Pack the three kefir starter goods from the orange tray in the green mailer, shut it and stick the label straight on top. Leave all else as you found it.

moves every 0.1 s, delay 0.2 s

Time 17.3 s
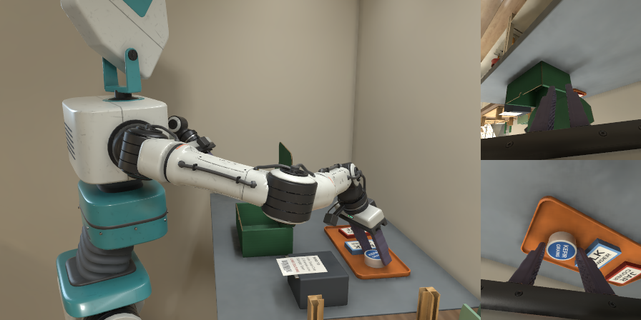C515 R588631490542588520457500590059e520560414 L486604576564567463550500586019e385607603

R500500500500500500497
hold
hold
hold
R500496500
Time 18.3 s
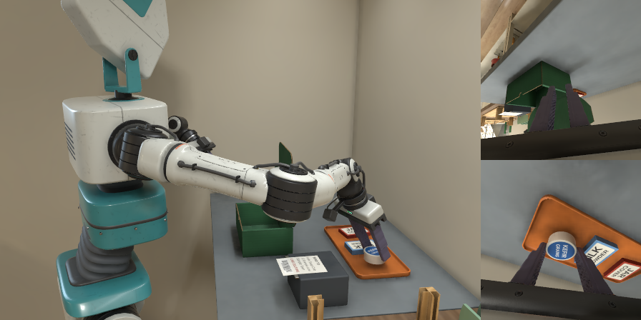C515 R587626490542589520457500590055e520558412 L486604576564567463550500586019e385607603

R461476479497505504500
R457478475496506504500
R454482474496504505500e488488479
R452485475497502506500
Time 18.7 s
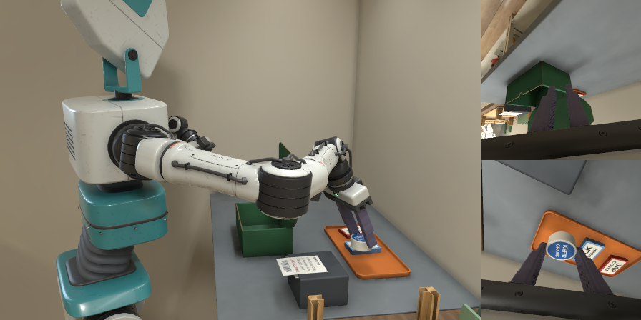C515 R569613482538591513464502593055e515553403 L486604576564567463550500586019e385607603

R449490479497500507500
R446494485497498508500
R446496495497497508500
R447498504498496508500
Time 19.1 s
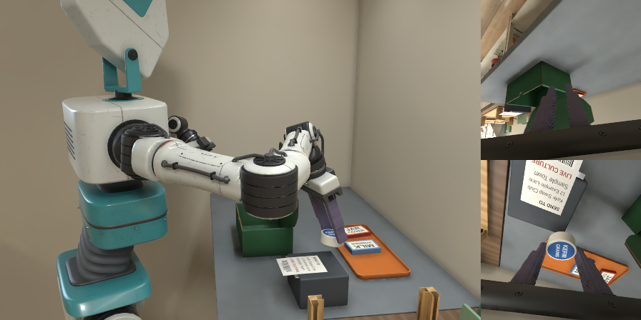C515 R550608475531594510465502594055e509550395 L486604576564567463550500586019e385607603

R453499518499496506500
R461499532499496503500e523499531
R471499543500498501500
R480498550501500499500
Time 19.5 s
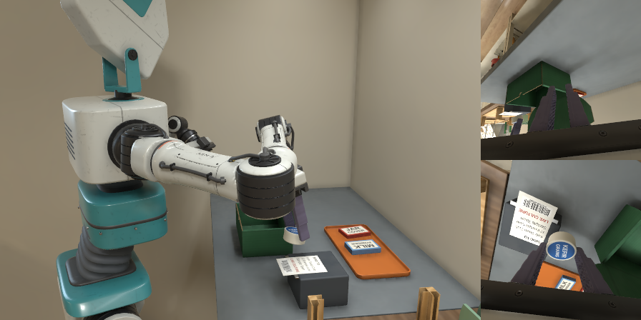C515 R529607480523597509460500592055e514550401 L486604576564567463550500586019e385607603

R486498553502501497500
R490498554503502496500
R492500555504502495500e512499559
R492502555504502494500
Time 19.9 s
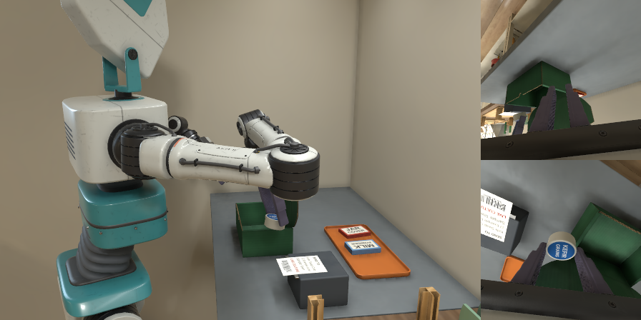C515 R522606502526596510460501592055e526551427 L486604576564567463550500586019e385607603

R492503554504503493500
R492505553504504493500
R492506550504504493500
R493506544503503493500
